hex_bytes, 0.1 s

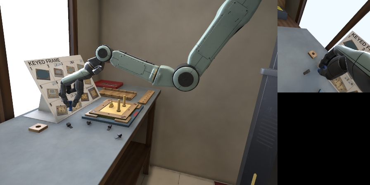R -277 288 757, -9 100 -1, -100 -9 -5, 2, tips 19 45 149, 31 65 150, 8 67 150, -14 52 68. Base. Camera 374, 2 28 96, 100 -7 0

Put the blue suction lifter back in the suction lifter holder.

8858F283B8078087B3FFF800800800800800800800800800800800800800800800
